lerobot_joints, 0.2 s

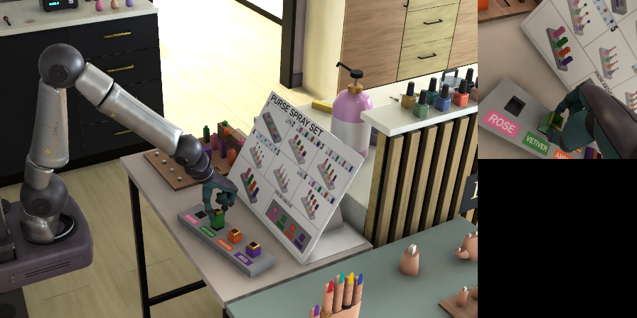R joints 19 15 -3 115 29 25 -62, 477 -129 65, -10 -16 -98, 97 21 -14, 12, tips 15 27 124, 15 63 125, 6 45 63, -10 42 56, -22 41 51. Torso joints 557. Base. Camera -84 -1344 1033, 39 76 -51, 89 -45 1
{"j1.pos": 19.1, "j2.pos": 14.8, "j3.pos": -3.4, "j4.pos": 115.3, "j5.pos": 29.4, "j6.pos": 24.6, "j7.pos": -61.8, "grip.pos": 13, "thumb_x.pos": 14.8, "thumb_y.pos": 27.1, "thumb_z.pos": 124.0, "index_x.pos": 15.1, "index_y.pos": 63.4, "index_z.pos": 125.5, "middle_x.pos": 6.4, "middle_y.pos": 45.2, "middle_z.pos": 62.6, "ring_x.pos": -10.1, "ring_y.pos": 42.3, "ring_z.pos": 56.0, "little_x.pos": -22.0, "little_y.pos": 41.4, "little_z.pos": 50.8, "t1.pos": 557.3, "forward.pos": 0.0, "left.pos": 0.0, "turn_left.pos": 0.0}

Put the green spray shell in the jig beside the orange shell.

{"j1.pos": 27.2, "j2.pos": 15.5, "j3.pos": 1.7, "j4.pos": 116.0, "j5.pos": 40.6, "j6.pos": 26.0, "j7.pos": -73.3, "grip.pos": 0, "thumb_x.pos": 17.0, "thumb_y.pos": 48.6, "thumb_z.pos": 118.1, "index_x.pos": 19.1, "index_y.pos": 42.4, "index_z.pos": 118.2, "middle_x.pos": 6.4, "middle_y.pos": 44.6, "middle_z.pos": 62.7, "ring_x.pos": -10.3, "ring_y.pos": 42.5, "ring_z.pos": 55.8, "little_x.pos": -21.4, "little_y.pos": 40.9, "little_z.pos": 51.0, "t1.pos": 557.3, "forward.pos": -0.1, "left.pos": 0.1, "turn_left.pos": 0.0}
